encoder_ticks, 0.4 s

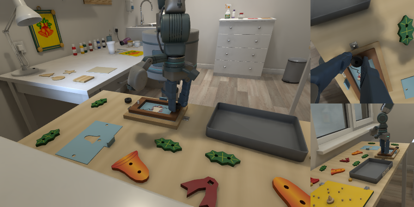R joints -13 56 94 0 30 148, 599 125 47, 0 0 -100, 71 -71 0, 29. Torso joints 251. Base. Camera 1124 212 340, -85 -24 -47, -26 97 -3
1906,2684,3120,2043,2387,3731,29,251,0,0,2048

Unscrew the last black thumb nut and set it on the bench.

1903,2687,3114,2041,2390,3593,24,251,0,0,2048
